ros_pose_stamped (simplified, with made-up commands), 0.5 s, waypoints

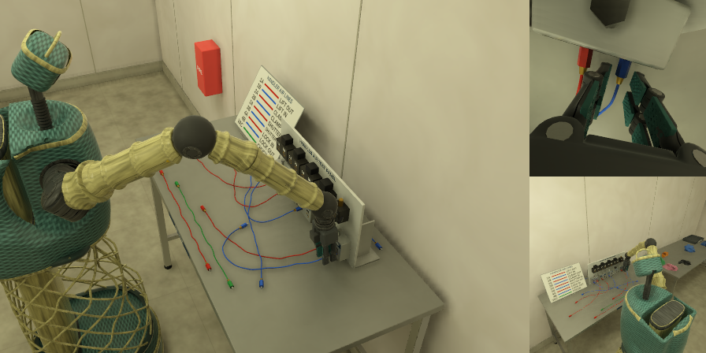R 832 -532 59, 12 0 -99, 5 -100 0, 29. Base. Camera 180 -1623 1368, 29 73 -61, 93 -37 0
pose: {position: {x: 0.8320, y: -0.5325, z: 0.0592}, orientation: {x: 0.998, y: 0.023, z: 0.060, w: 0.001}}
gripper: {position: 0.0286}
base: {forward: 0.0000, left: 0.0000, turn_left: 0.000}

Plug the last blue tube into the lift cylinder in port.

pose: {position: {x: 0.6809, y: -0.5379, z: 0.1704}, orientation: {x: 1.000, y: 0.023, z: 0.001, w: 0.000}}
